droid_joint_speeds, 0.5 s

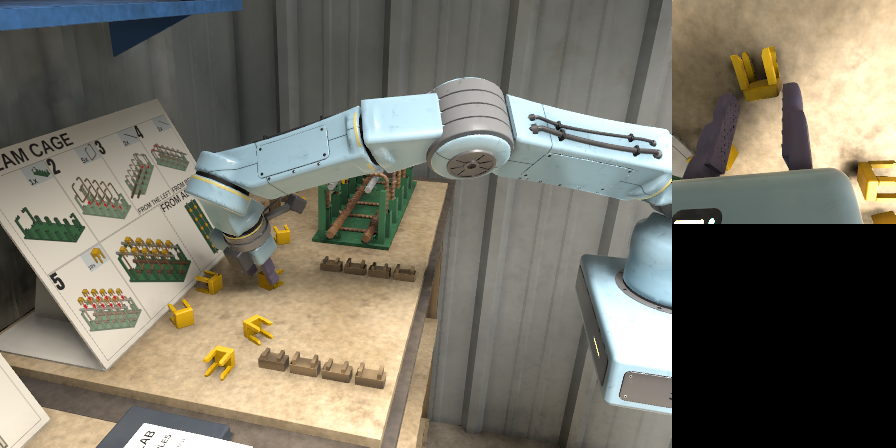R joints -35 71 -43 53 -8 95 -91, 679 150 47, -16 -39 -91, -92 38 -1, 37. Torso joints 544. Base. Camera 376 880 468, 24 -89 -39, -97 -26 0

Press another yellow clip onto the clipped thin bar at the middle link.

[0.01, 0.02, 0.02, 0.04, 0.03, -0.08, 0.02, 0.49, 0.000, 0.000, 0.000, 0.000]
